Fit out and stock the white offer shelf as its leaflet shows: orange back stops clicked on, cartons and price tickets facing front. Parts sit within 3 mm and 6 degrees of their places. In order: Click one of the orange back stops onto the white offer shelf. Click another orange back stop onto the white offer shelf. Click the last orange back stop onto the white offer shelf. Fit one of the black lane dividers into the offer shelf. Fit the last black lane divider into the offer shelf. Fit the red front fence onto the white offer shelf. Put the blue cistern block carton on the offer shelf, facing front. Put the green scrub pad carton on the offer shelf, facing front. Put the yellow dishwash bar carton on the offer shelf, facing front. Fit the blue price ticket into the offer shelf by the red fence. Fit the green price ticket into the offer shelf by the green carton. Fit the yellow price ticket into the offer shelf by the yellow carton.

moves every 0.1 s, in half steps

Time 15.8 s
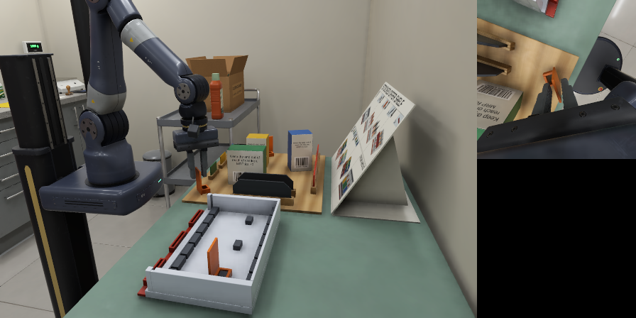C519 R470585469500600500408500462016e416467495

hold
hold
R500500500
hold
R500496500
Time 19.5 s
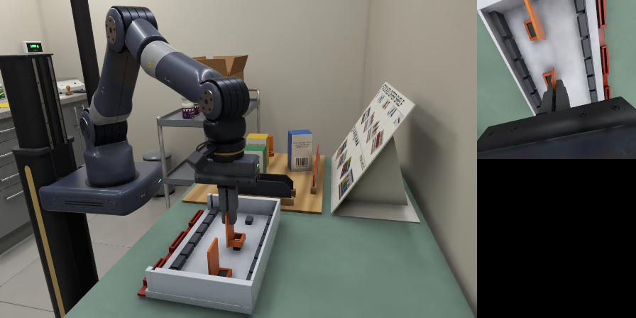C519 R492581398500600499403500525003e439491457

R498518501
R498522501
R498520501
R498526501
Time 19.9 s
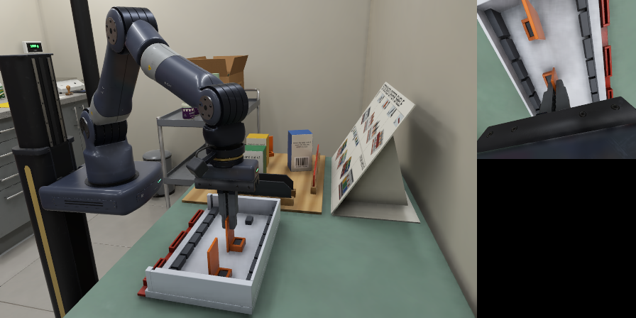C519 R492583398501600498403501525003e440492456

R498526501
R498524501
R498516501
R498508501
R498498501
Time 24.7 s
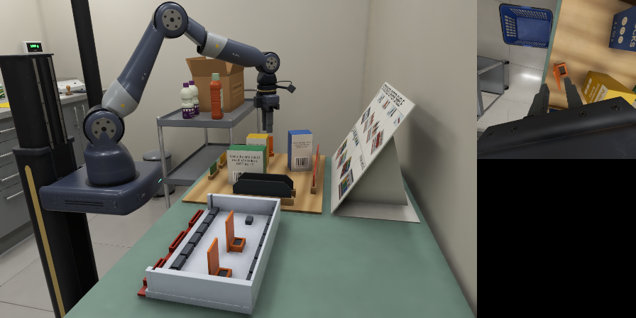C519 R522574549500600500528500404030e449483523

R497498495
hold
hold
hold
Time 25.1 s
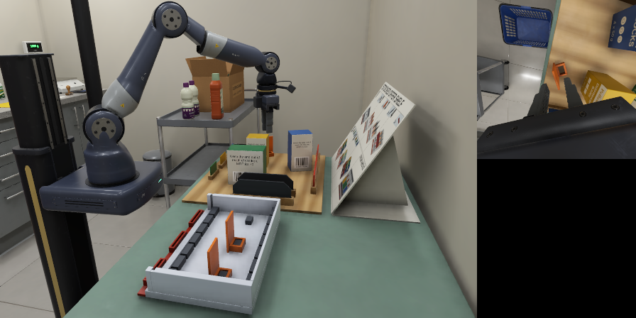C519 R522574548500600500528500404030e448483523

R497510499
R497524499502500499500
R497534499
R499536498
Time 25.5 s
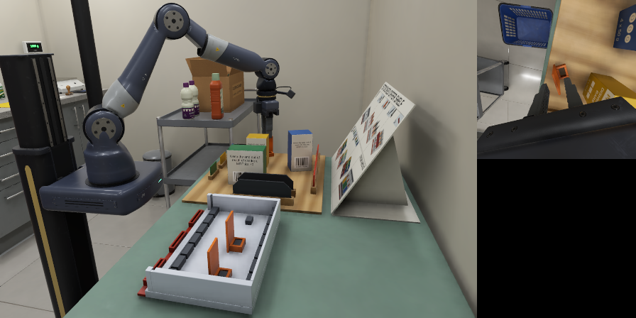C519 R522580548500600501528500404030e450484523

R499532498
R496526498500500500470
R496516498
R499506498
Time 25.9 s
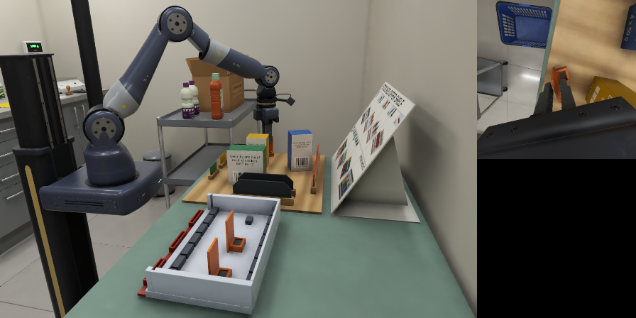C519 R522585548500600500528500404011e452486524

hold
hold
hold
R497476499
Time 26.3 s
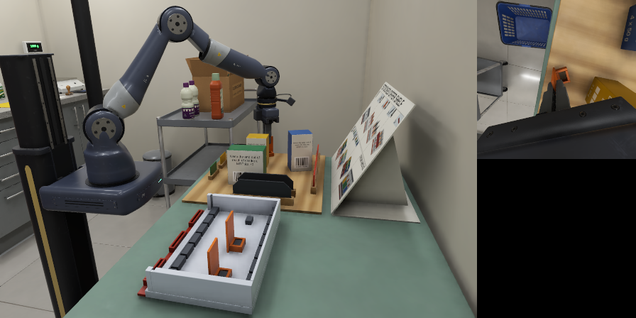C519 R522585548500600500528500404003e452486524

R497452499
R498422497
R497400488500498500500
R492394460500490500500
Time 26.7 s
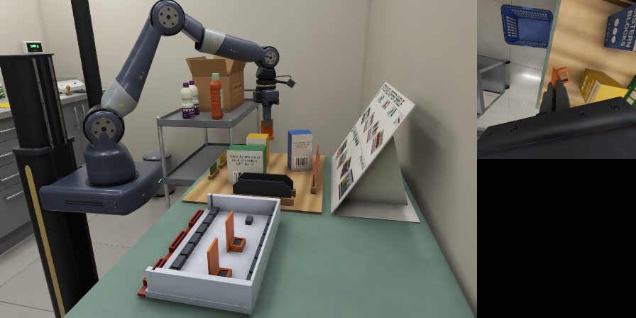C519 R522567547500600501530500405003e447481522

R486408428500482500500
R479436401500478500500
R475466384498474501500
R475484372498470501500
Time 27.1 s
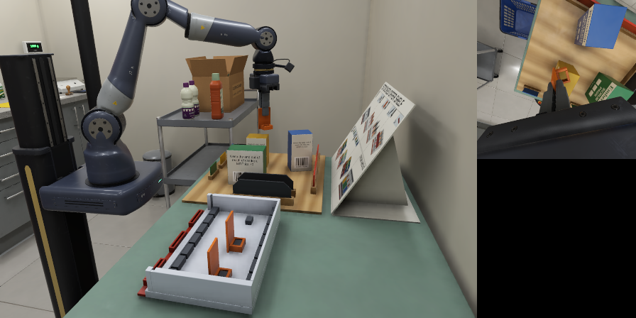C519 R518555524500600501546501411003e438475513

R474494371498470501500
R473498374500470500500
R475500372500470500500
R474500371497470499500
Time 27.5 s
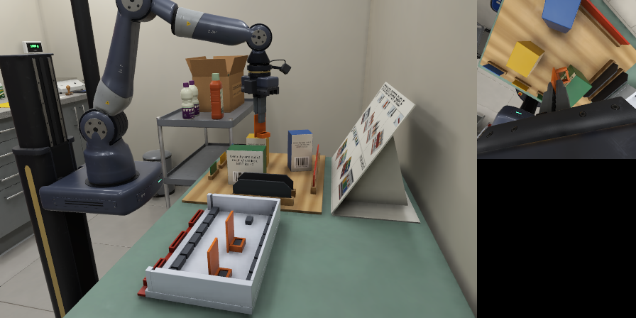C519 R513555497500600501565501424003e433472503

R476500374497472499500
R476500374498472501500
R475500372498470501500
R475500372499470498500
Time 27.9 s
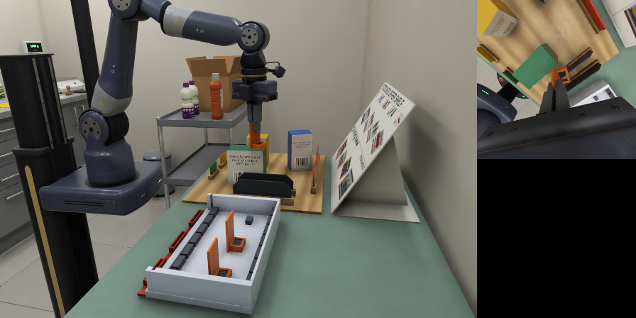C519 R508555469500600501580501440003e431472495

R475500372499470498500
R475498372498470501500
R476500374498470501500
R478506380497472499500
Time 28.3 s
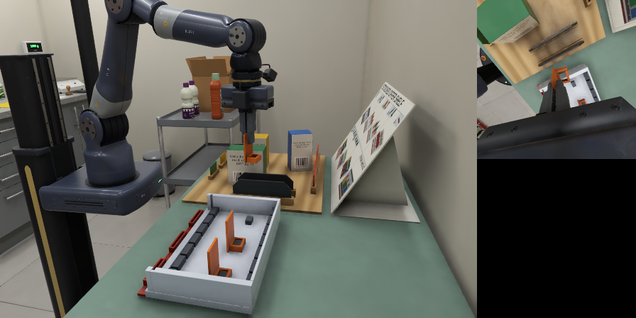C519 R503555442500600501591501460003e432474485

R478514387499474498500
R481526407499478498500
R484540426498482501500
R492550455498490501500
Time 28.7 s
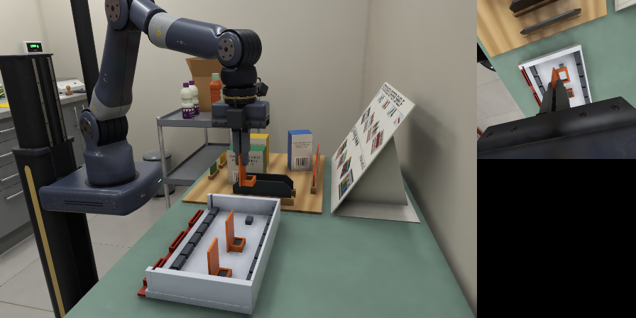C519 R499561424500600501596500473003e435479474

R496554479499496498500
R497552495499498498500
R498548501
R498544501
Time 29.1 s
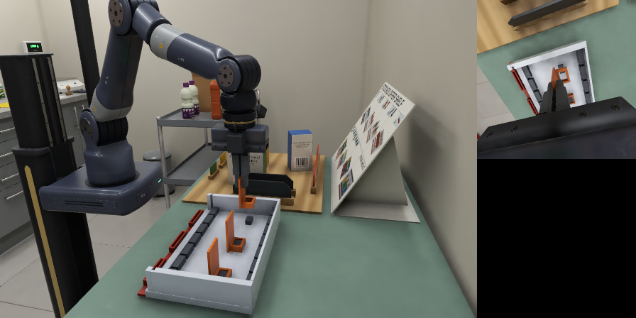C519 R499572422500600500597500475003e438482471

R498536501
R498522501
R498510501
hold
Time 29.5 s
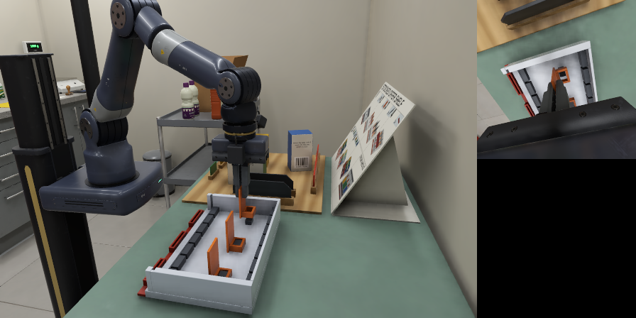C519 R499578422500600500597500475003e439483470

hold
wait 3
R499498503
hold
R499500503
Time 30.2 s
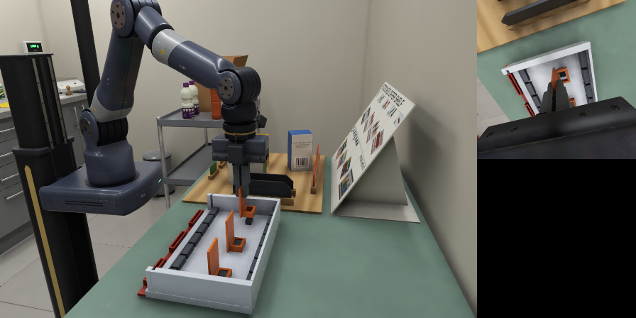C519 R499578422500600500597500475003e439483470

hold
hold
R498504501
R498512501
R498516501
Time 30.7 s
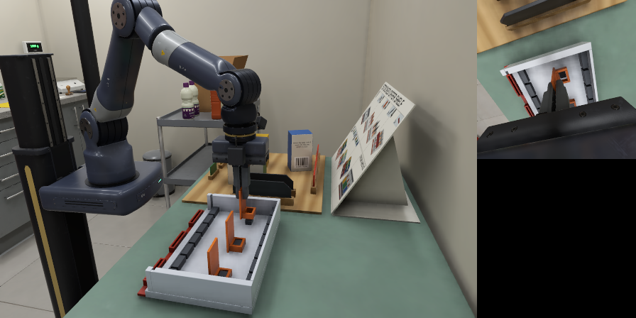C519 R499580422500600500597500475003e440484470

R498516501
R498518501
R498520501
R498522501
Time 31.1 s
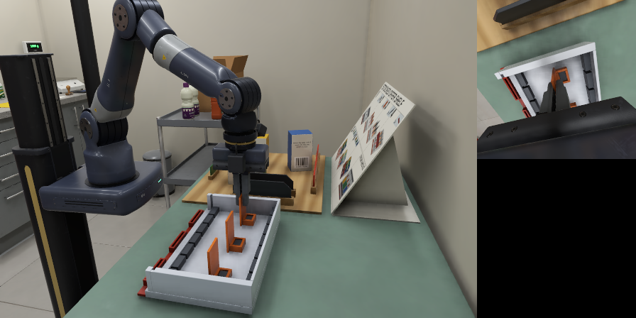C519 R499583422500600500597500475003e441485469

R498526501
R498528501
R498524501
R498516501
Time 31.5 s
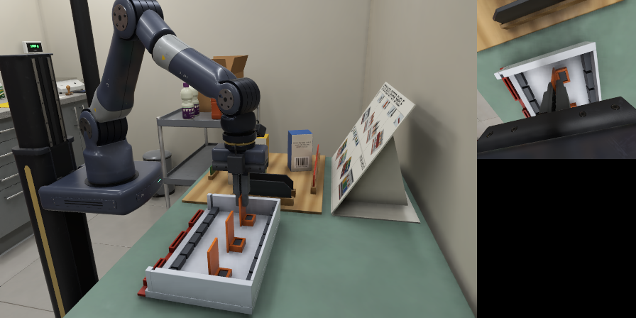C519 R499583422501600500597499475003e441485469

R498508501
R498500501
R498492501
hold
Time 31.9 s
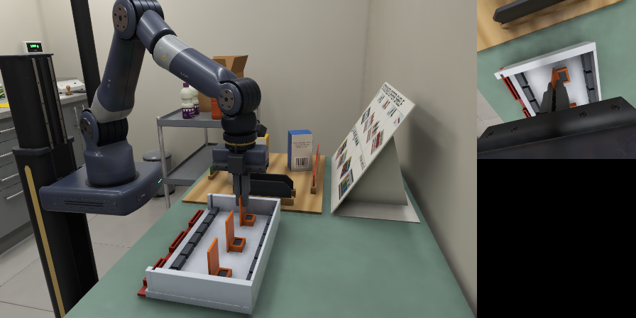C519 R499583422500600500597500475003e441485469

hold
R498492501500500500517
hold
hold
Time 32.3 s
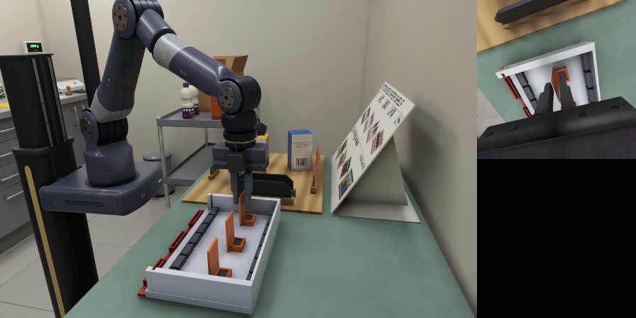C519 R499582422500600500597500475019e440484469

hold
R500496500
R500478500
R499460503500504500500
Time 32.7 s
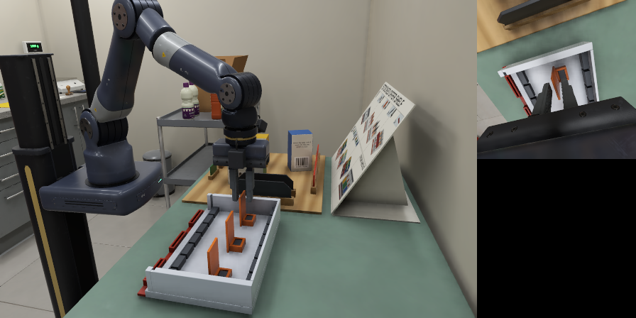C519 R499579422500600500597500475020e440484469

R501448516500522500500
R507450529500544500503
R511464545500566500500
R512482554500584500500
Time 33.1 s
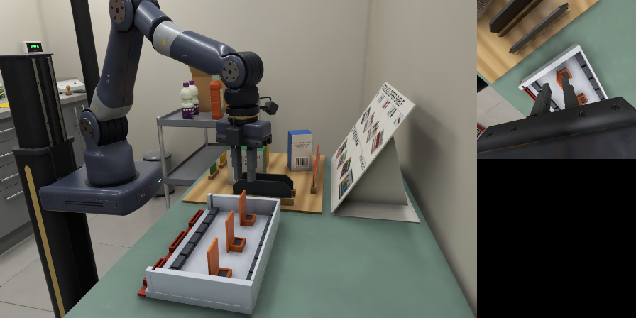C519 R501571429500600500580500440023e438480474

R516494559500590500500
R516498559500592500500
R516500559502590499500
R514502558502588499503
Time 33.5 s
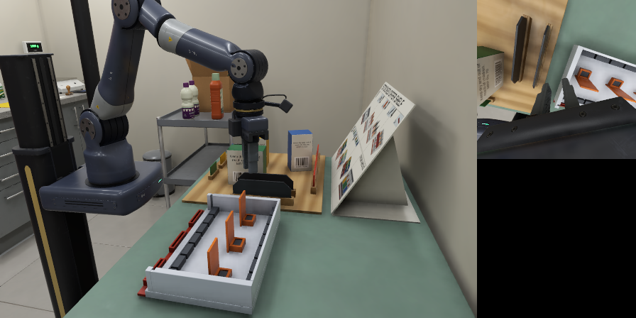C519 R504570440500600500533500406023e437478480

R514510553503582501500
R511516545500572500500
R508522533500554500500
R503524519502532499500
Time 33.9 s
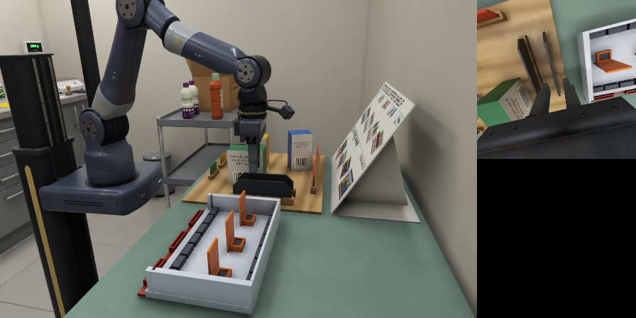C519 R507575451500600500479500402026e439478484

R501518509502514499500
R499506503500504500500
hold
hold
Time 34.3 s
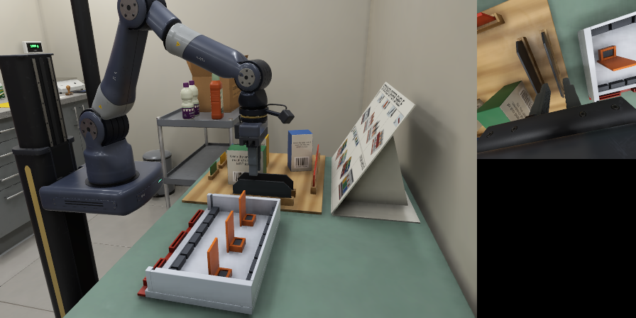C519 R507576451500600500475500403026e440478484

R497510499
R496524501
R497534502
R498536501
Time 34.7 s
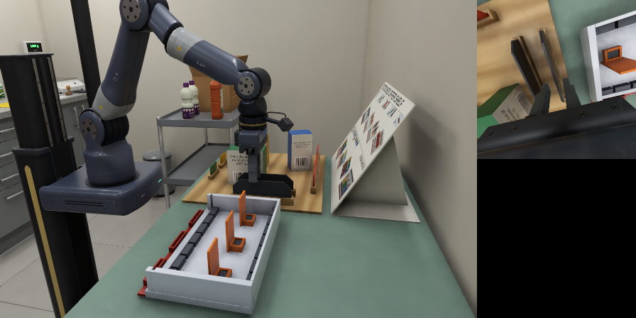C519 R507582452500600500475500403026e441479483

R498532501
R497524499499500498474
R499514498
R500506500500500500500
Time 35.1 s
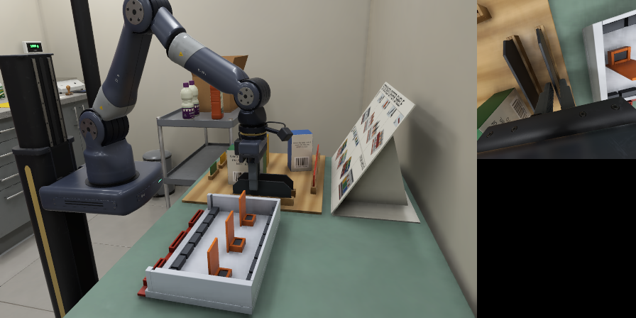C519 R507587451500600500475500403010e443481482

hold
R498500501
hold
hold
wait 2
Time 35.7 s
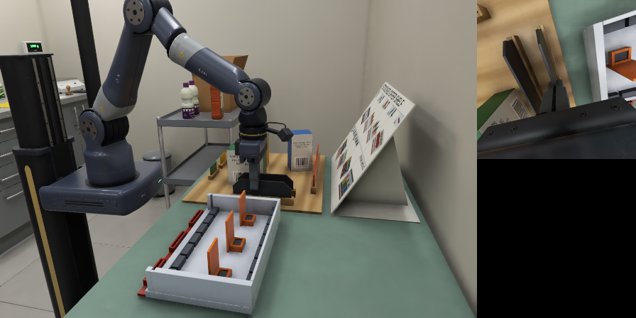C519 R507587451500600500475500403003e444481482

R497480499
R498460501
R500444500
R498434497
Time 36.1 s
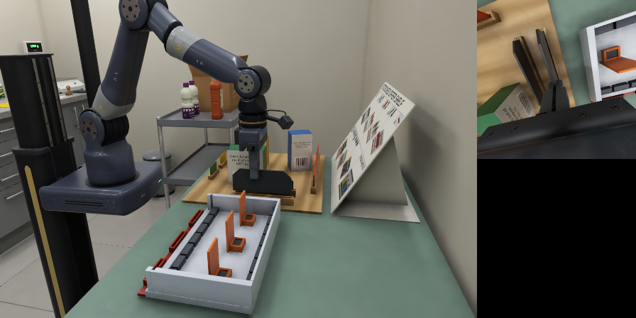C519 R507578452500600500475500403003e441479483

R490422478
R482414455
R471434421
R462468396
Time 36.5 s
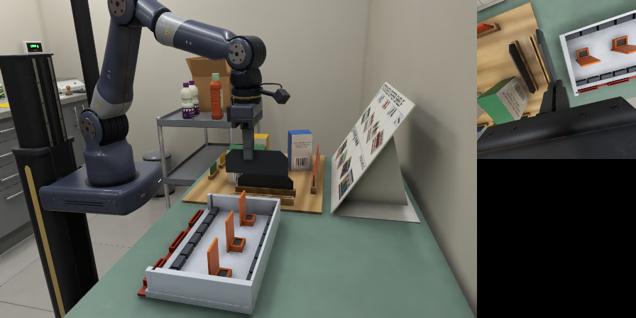C519 R502563439500600500475500403003e435476482

R456490383
R453496380
R454498381
R456500380
